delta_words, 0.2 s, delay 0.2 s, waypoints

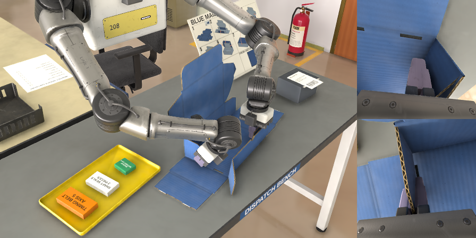R 56 805 912, -41 85 33, 63 0 78, 2. L 239 791 1027, 0 100 0, 78 1 -62, 0. Base. Camera 1648, -1 58 81, 100 2 0

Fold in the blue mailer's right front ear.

R left 1 down 8 away 2 cw 1 close 2 L left 51 up 19 away 17 tipaway 7 tipleft 8 B499500500
